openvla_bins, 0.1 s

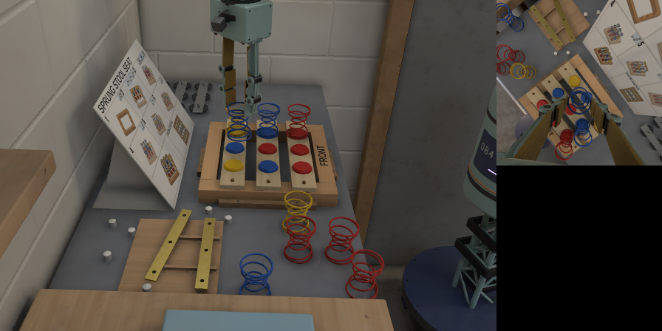R -20 -154 1181, -2 84 54, -70 -40 60, 60. Base. Camera 1575, 2 -84 -55

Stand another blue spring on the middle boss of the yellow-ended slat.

125 132 137 128 128 128 80 128 128 128
